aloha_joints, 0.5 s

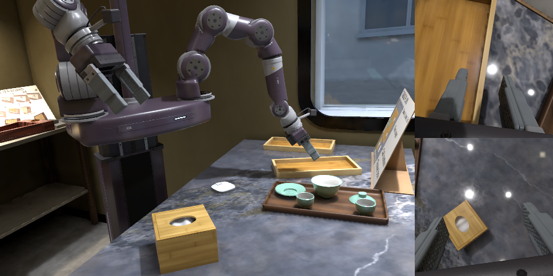R joints 17 1 4 128 53 39 81, 417 -179 417, 43 39 -81, 67 -74 0, 94. L joints 65 28 66 78 163 26 4, 262 561 91, 34 44 -83, 79 -61 0, 41. Torso joints 774. Base. Camera 1040 -410 503, -81 52 -26, 56 83 -8
[1.143, 0.490, 1.158, 1.357, 2.843, 0.458, 0.076, 0.43, 0.290, 0.025, 0.069, 2.240, 0.919, 0.681, 1.416, 1.00, 0.774, 0.000, 0.000, 0.000]

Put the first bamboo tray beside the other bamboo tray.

[1.127, 0.659, 1.206, 1.122, 2.853, 0.441, 0.081, 0.43, 0.290, 0.031, 0.053, 2.245, 0.914, 0.684, 1.422, 1.00, 0.773, 0.000, 0.000, 0.000]
